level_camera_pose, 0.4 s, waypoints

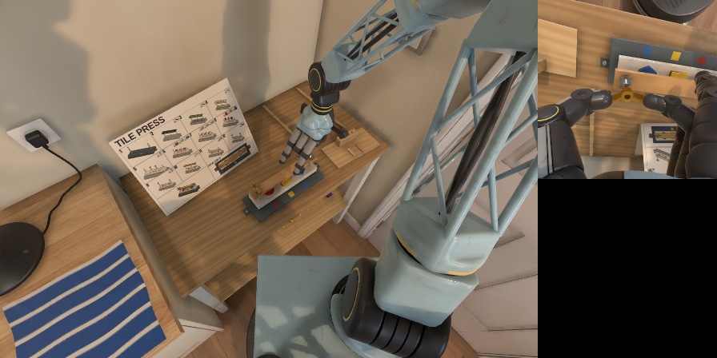R 140 706 549, -4 100 -5, -72 -6 -69, 39, tips 0 -32 158, 30 100 174, 0 31 160, -30 103 174. Base. Head 1 59. Camera 1646, 0 85 52, 100 0 0
R535676387496600495428494431039t500500500i500500500m500500500r500500500 B500500500 E500500

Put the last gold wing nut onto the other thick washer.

R535677387496600495428494431024t500505498m500490497r500506496 E500501
